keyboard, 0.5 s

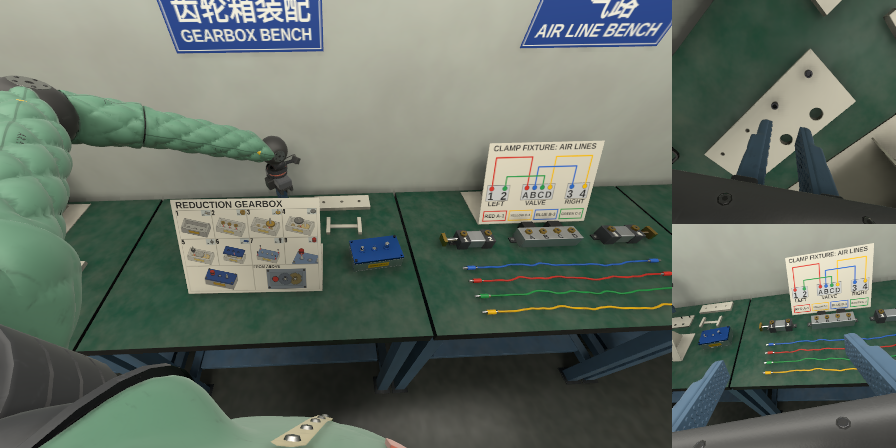R 658 220 107, -17 50 85, 98 -1 20, 110. L -197 668 736, 0 100 -1, 58 0 -82, 24. Base. Head 16 47. Camera 1592, 0 74 68, 100 0 0

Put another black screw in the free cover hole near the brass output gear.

L> a7 f24 w6 q6
